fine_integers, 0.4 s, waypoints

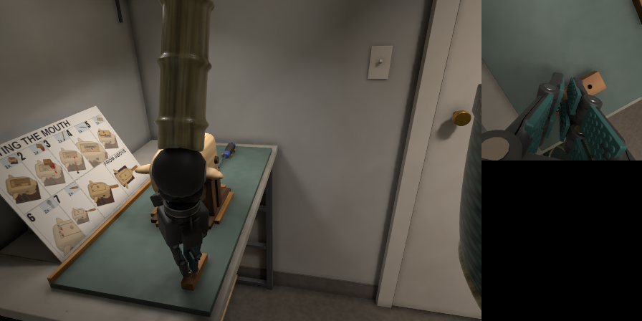R 607 -58 883, 17 -13 -98, -58 -81 1, 7. Base. Camera 293 341 1329, 37 -83 -42, -92 -39 -4
60684,-5774,88270,29117,-9289,3060,738,0,0,0

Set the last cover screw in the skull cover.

65863,-12195,101012,29124,-9291,3076,0,0,0,-1
